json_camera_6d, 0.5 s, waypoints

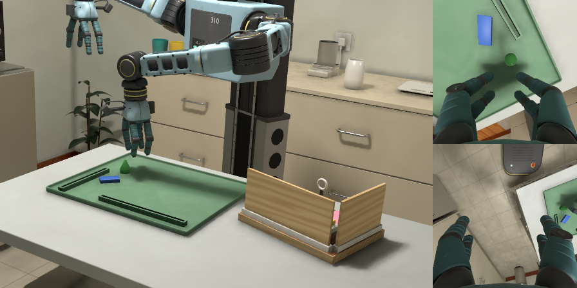R -392 -290 1746, -6 95 31, 63 28 -73, 112, tips 19 -66 131, 19 66 131, -19 66 131, -19 -66 131. L -209 10 1559, -1 95 33, -41 -30 86, 35, tips 18 26 131, 19 -26 131, -19 -25 131, -19 25 131. Base. Camera 577, 6 -95 -31
{"right": {"position": [-0.392, -0.290, 1.746], "rotation": [0.777, -0.148, 0.612, 0.626, 0.276, -0.729], "gripper": 0.112, "thumb": [0.019, -0.066, 0.131], "index": [0.019, 0.066, 0.131], "middle": [-0.019, 0.066, 0.131], "ring": [-0.019, -0.066, 0.131]}, "left": {"position": [-0.209, 0.010, 1.559], "rotation": [-0.914, 0.126, -0.385, -0.405, -0.301, 0.863], "gripper": 0.035, "thumb": [0.018, 0.026, 0.131], "index": [0.019, -0.026, 0.131], "middle": [-0.019, -0.025, 0.131], "ring": [-0.019, 0.025, 0.131]}, "base": [0.000, 0.000, 0.000]}

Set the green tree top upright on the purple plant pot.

{"right": {"position": [-0.391, -0.290, 1.746], "rotation": [0.777, -0.149, 0.612, 0.626, 0.275, -0.729], "gripper": 0.112, "thumb": [0.019, -0.066, 0.131], "index": [0.019, 0.066, 0.131], "middle": [-0.019, 0.066, 0.131], "ring": [-0.019, -0.066, 0.131]}, "left": {"position": [-0.225, 0.023, 1.568], "rotation": [-0.911, 0.117, -0.394, -0.411, -0.300, 0.861], "gripper": 0.035, "thumb": [0.018, 0.026, 0.131], "index": [0.019, -0.025, 0.131], "middle": [-0.019, -0.025, 0.131], "ring": [-0.019, 0.025, 0.131]}, "base": [0.000, 0.000, 0.000]}
